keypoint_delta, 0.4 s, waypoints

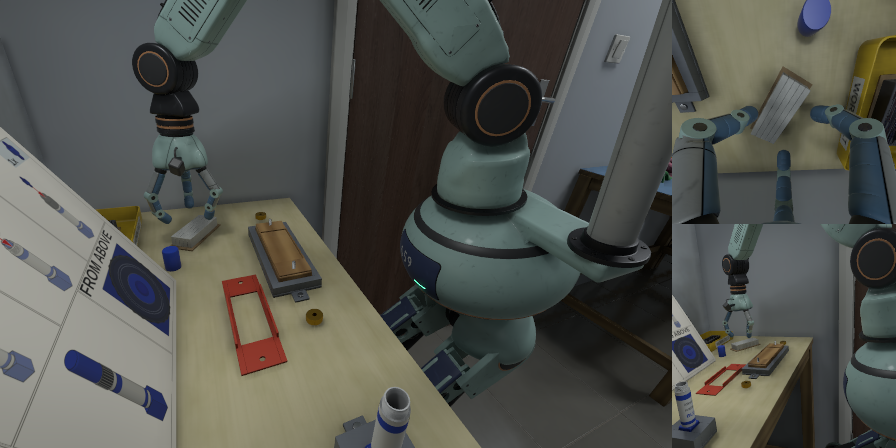R -274 280 575, 0 100 0, -99 0 16, 68, tips 0 -42 146, 37 21 146, -37 21 147. Base. Camera 337, 3 45 89, 100 -7 0

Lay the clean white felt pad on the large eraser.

R500535500505500499496500500i500500500m500500500
